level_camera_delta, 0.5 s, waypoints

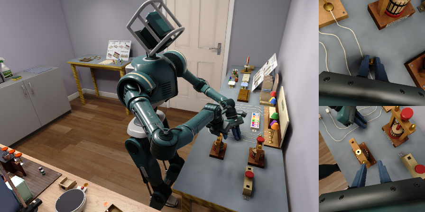R 279 609 780, 37 88 31, 70 -4 -72, 29. L 436 756 942, 23 85 -48, -91 0 -42, 15. Base. Camera 777, -3 48 88, 100 6 0

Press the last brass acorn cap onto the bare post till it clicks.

R526515454482461506524 L500500500500500500485 B500500500
